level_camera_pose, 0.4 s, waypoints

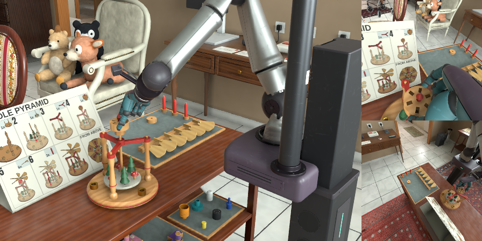R -182 546 1233, -46 89 -5, -10 0 99, 35, tips 15 13 124, 15 81 125, 6 45 63, -10 43 56, -22 42 51. Base. Camera 790, 0 40 92, 100 -1 0
R454636558454589495490500599035t500500500i500500500m500500500r500500500l500500500 B500500500

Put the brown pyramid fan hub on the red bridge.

R455638558454589495490500600020t500509499i500492499m500499501
